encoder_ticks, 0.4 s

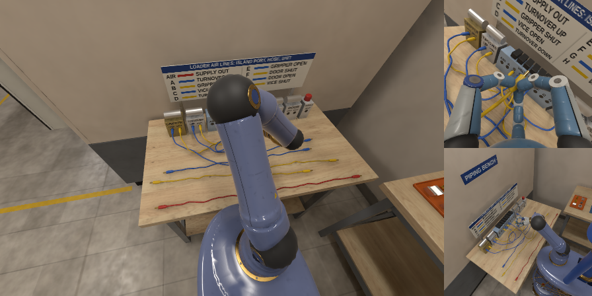R joints -27 35 -69 137 -61 -85 134, 537 -68 210, 86 38 -34, 38 -92 -6, 8, tips 0 -14 133, 6 4 128, -12 8 133. Torso joints 542. Base. Head -12 52. Camera 13 136 710, 60 -13 -79, -21 -98 0
1737,2445,1268,3606,1349,1082,3573,8,0,-14,133,6,4,128,-12,8,133,542,0,0,2048,1912,2639

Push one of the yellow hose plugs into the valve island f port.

1905,2622,1369,3376,1346,1093,3697,0,-1,0,121,4,3,129,4,-8,114,542,0,0,2048,1912,2639
